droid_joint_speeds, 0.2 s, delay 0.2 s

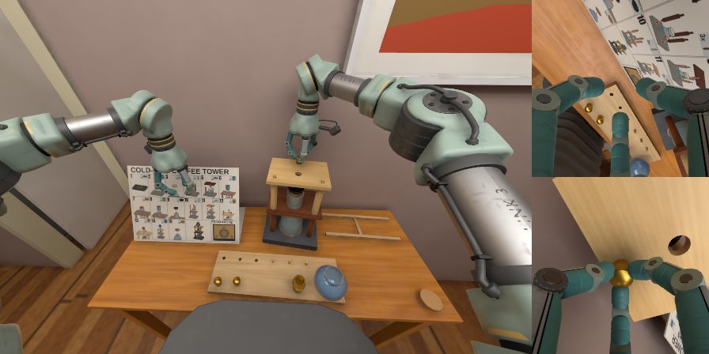R joints 109 9 -103 50 -108 116 61, 623 -88 328, 0 1 -100, -51 86 1, 15, tips 0 -15 145, 14 8 145, -14 8 145. L joints 106 48 -100 95 -115 111 11, 517 289 269, 0 0 -100, 100 2 0, 36, tips 0 26 147, 23 -13 147, -23 -13 147. Torso joints 358. Base. Camera 112 5 645, 78 3 -62, 4 -100 0

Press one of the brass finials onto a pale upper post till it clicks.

[0.01, 0.01, 0.00, 0.04, 0.00, 0.00, 0.00, 1.00, 0.000, -0.121, 0.086, 0.135, 0.085, 0.146, -0.136, 0.080, 0.141, 0.02, 0.07, -0.03, -0.02, 0.00, 0.01, -0.09, 0.75, 0.000, 0.000, 0.000, 0.000, 0.000, 0.000, 0.000, 0.000, 0.000, 0.000, 0.000, 0.000, 0.00]
